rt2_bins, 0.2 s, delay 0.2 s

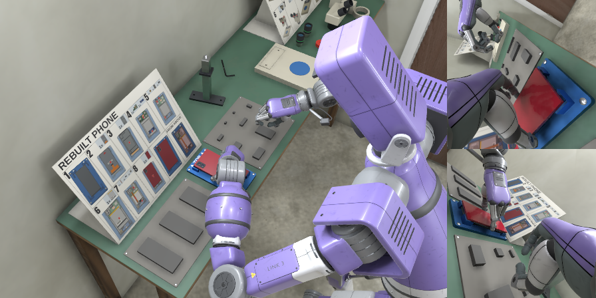R 468 -161 72, 47 17 -87, 59 67 45, 8, tips 18 30 106, 18 63 108, 6 44 74, -10 40 66. L 508 23 27, 54 -1 -84, 0 100 -1, 50, tips 14 -3 125, 15 -91 125, 6 -44 69, -10 -41 61. Base. Camera 87 708 1159, 32 -52 -79, -85 -53 0

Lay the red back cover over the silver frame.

0 128 128 128 128 128 128 232 128 128 128 128 128 128 128 128 128 128 128 128 128 128 128 128 128 128 103 128 130 128 128 126 128 128 128 129 128 128 129 128 128 128
